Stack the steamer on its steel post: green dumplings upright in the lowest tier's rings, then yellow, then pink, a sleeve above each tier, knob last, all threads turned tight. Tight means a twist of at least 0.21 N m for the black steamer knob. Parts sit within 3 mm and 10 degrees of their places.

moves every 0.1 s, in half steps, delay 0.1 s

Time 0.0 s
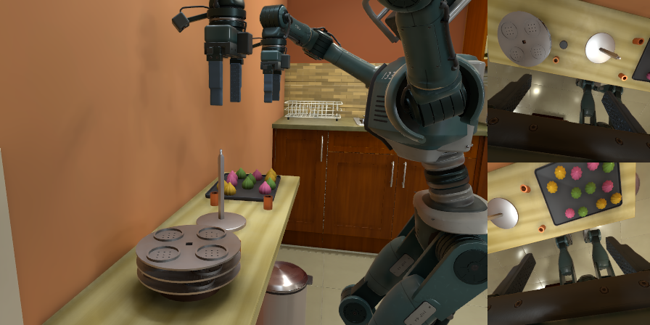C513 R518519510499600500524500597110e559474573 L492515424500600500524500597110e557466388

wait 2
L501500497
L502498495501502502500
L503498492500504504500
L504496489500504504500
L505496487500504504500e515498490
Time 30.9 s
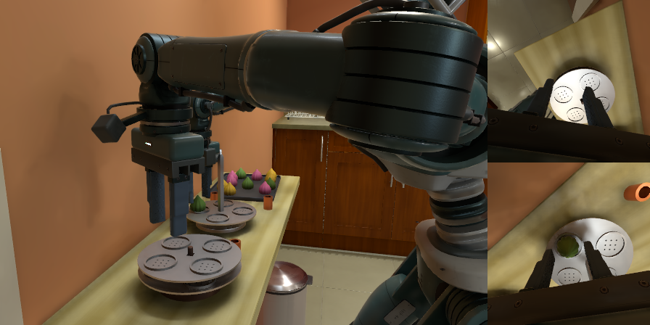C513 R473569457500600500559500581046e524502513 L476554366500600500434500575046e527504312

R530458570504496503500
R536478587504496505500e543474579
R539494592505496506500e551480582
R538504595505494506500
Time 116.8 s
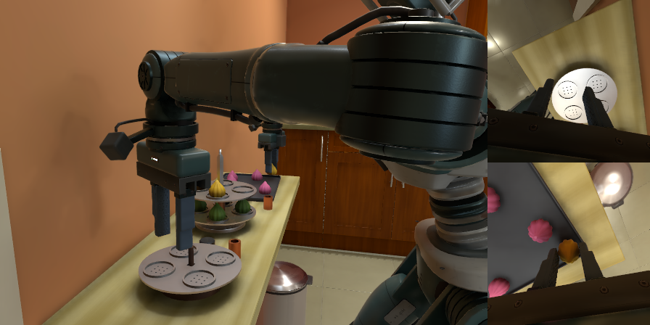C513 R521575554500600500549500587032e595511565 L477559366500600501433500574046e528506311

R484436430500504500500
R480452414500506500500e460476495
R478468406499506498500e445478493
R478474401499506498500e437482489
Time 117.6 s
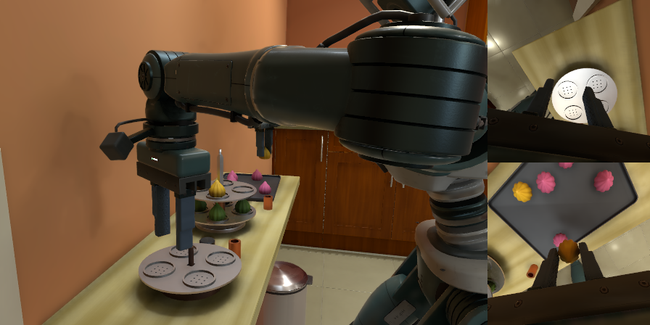C513 R513557515500600500557500582032e571502560 L477559366500600501433500574046e528506311

R477484400500506500500
R476482401500506500500e422474454
R476482401498508501500e425472448
R477480400498508501500
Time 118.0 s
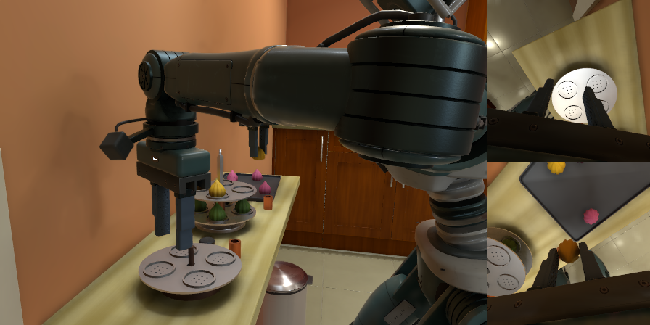C513 R508554495500600500561500579032e557498553 L477559366500600500433500574046e528506311

R477480400500508500500
R477482400500506500500
R477484400498504501500
R479488408498504501500
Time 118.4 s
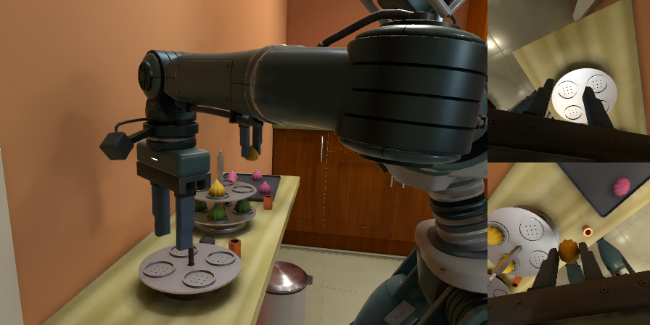C513 R503550473500600500565499576032e541494538 L477559366500600500433500574046e528506311

R483494419e458488434
R488502444e474490451
R493508468
R498506487
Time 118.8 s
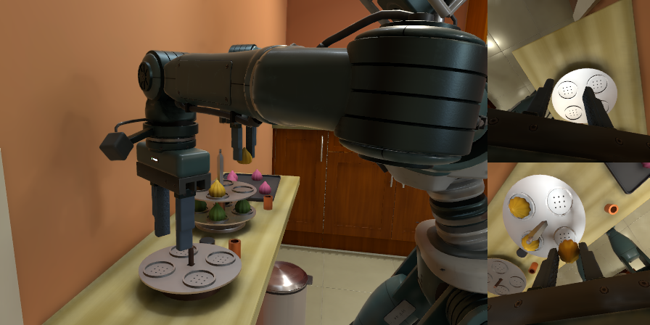C513 R500549455500600500567500575032e531491523 L477559366500600501433500574046e528506311

hold
R500500500
hold
R500502500
R500508500
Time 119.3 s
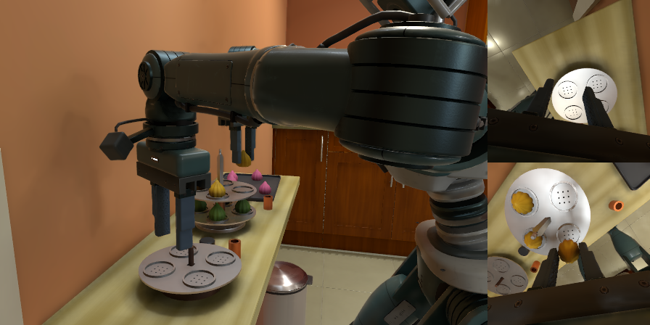C513 R499549454500600500567500575032e531492523 L477559366500600501433500574046e528506311

R500518500
R500536500
R500550500
R500550500
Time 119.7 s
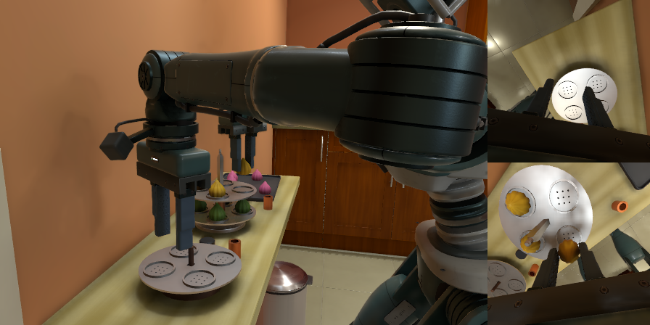C513 R500557454500600500566500575032e530495523 L477559366500600501433500574046e528506311

R498542501
R498528501
R500514500500502500514
hold
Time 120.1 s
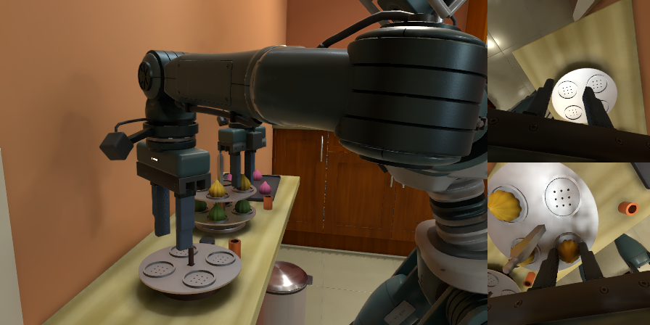C513 R499564454500600500567500574037e529499523 L477559366500600501433500574046e528506311

hold
R500500500
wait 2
R500488500
R501472502
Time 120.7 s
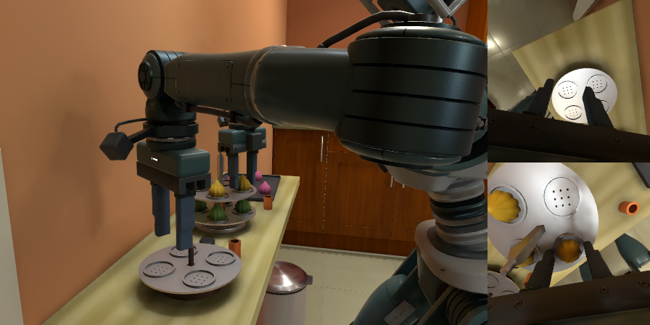C513 R499564454500600500567500574046e529499523 L477559366500600501433500574046e528506311

R504446507
R509432518500504500500
R520452550500514500500
R531482581500522500500e550488569
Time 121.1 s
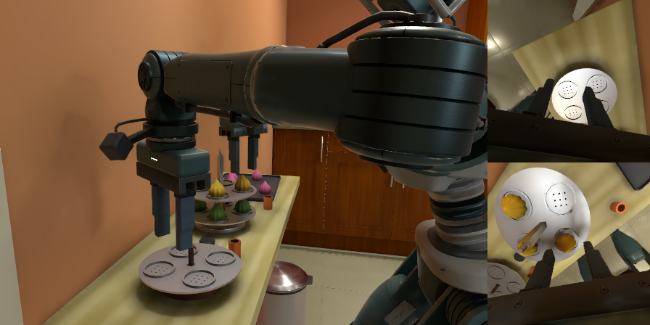C513 R501552457500600500569500572046e534493528 L477559366500600501433500574046e528506311

R530508588500530500500e555496571
R522522581500534500500e551510562
R509524578502536499500e547516555
R497522580501536497500e543518546
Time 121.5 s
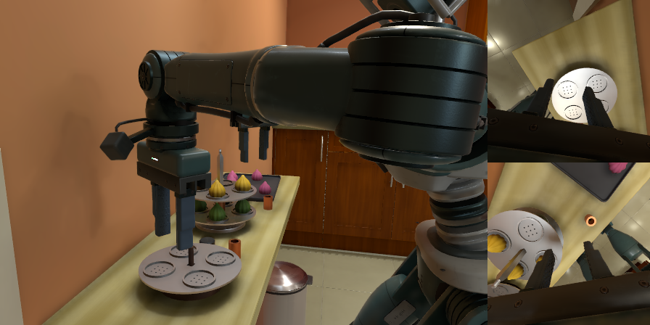C513 R506553474499600499582501557046e543494540 L477559366500600501433500574046e528506311

R485520579499534498500e538516537
R475516577500534500500
R465510573503536501500
R458508569502536499500
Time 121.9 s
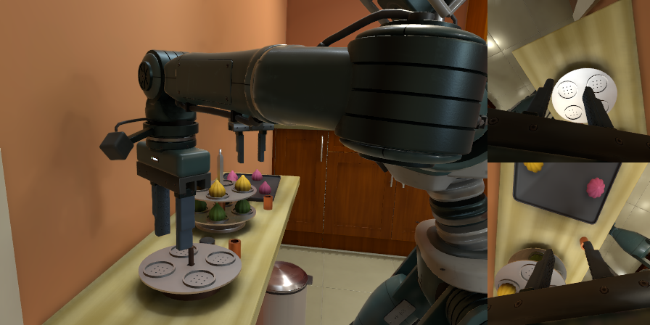C513 R502558493500600499596500529046e553498550 L477559366500600501433500574046e528506311

R456508569500536500500
R453510568500536500500
R450520567500534500500
R449532568501532502500
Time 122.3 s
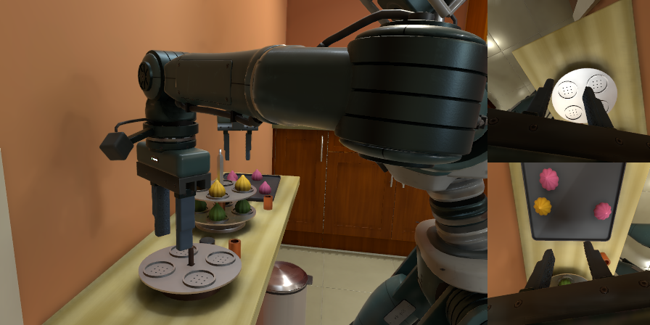C513 R492560508500600499600500502046e554500551 L477559366500600501433500574046e528506311

R458548556501526502500
R469560542500518500500
R482552522
R493532508501502502500e494504496
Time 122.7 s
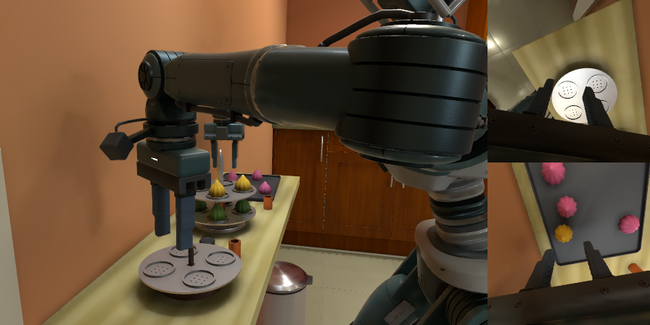C513 R484569519500600499599500485046e552505550 L477559366500600501433500574046e528506311

R498514501e496496497
Re500500500
hold
R500500500
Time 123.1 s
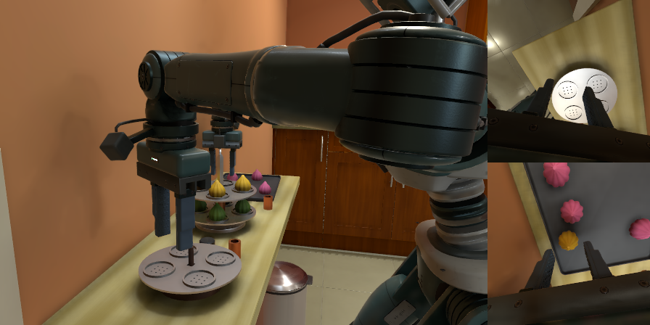C513 R483574520500600500599500484046e551506550 L477559366500600501433500574046e528506311

R500502500
R500512500
R501522502
R501534502
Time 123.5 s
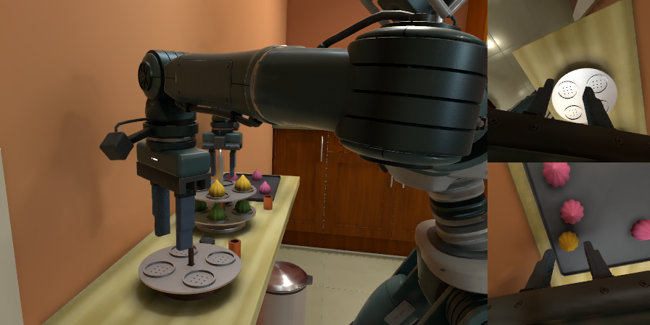C513 R483576520499600500599500484046e551507550 L477559366500600501433500574046e528506311

R501540502
R498530501
R499516498
R499506498
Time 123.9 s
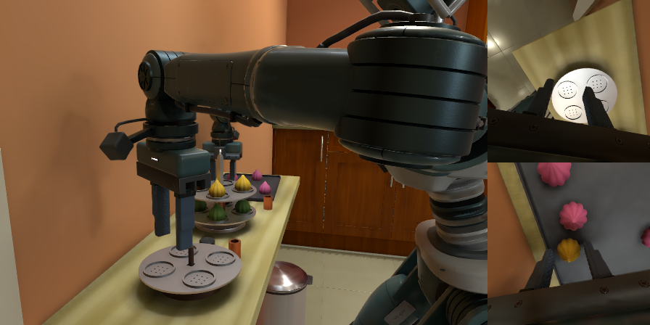C513 R483583520500600500599500484046e550510550 L477559366500600501433500574046e528506311

hold
R500500500500500500488
hold
hold
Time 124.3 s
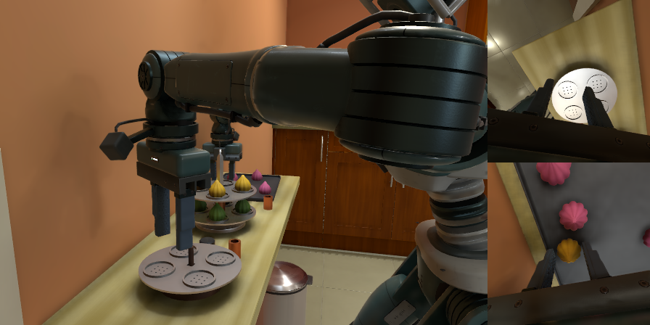C513 R483583520500600500599500484037e550510550 L477559366500600501433500574046e528506311

hold
R500500500500500500495
hold
hold
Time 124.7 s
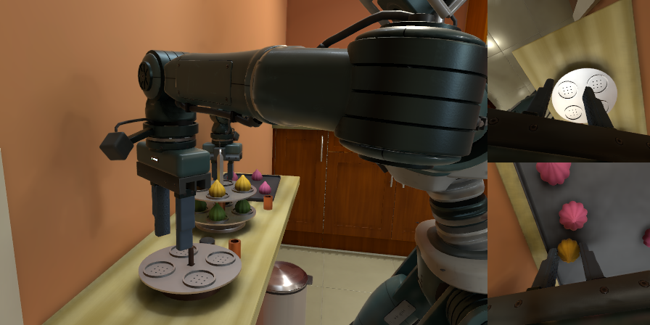C513 R483583520500600500599500484032e550510550 L477559366500600501433500574046e528506311

hold
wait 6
R500486500
R500470500
R504444494
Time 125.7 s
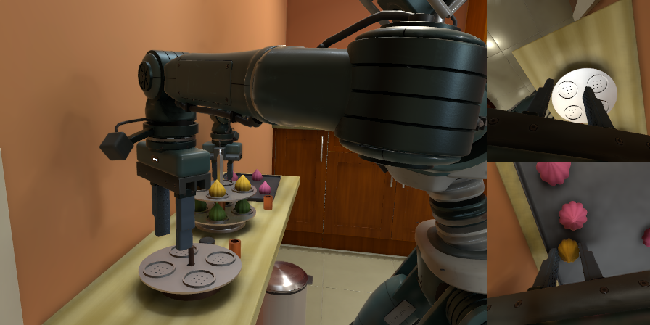C513 R483581520500600500599500484031e551508550 L477559366500600501433500574046e528506311

R507424483
R514416464
R524420444
R529432428
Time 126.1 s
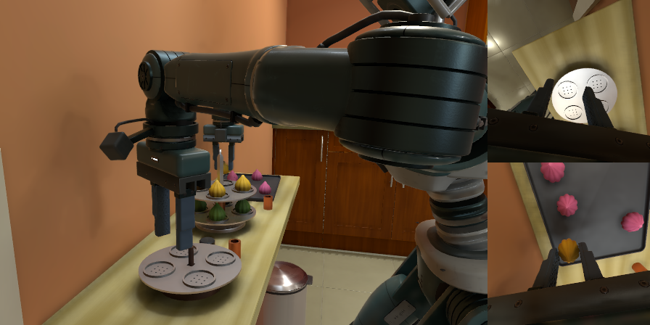C513 R485564514499600500599501484031e552501550 L477559366500600501433500574046e528506311

R530446416
R527456409e479466475
R519462404500498500500
R504468400
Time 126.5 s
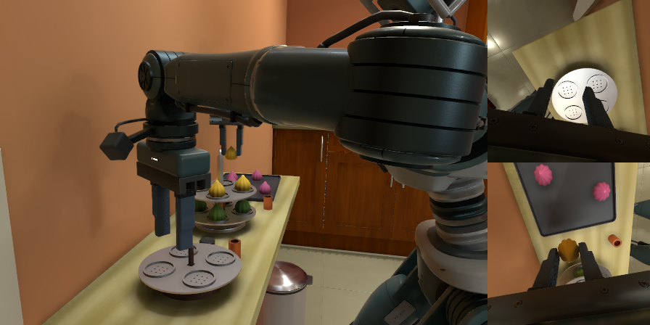C513 R492553495499600500599501484031e547494544 L477559366500600501433500574046e528506311

R491474400
R480484405
R475494417
R481504443
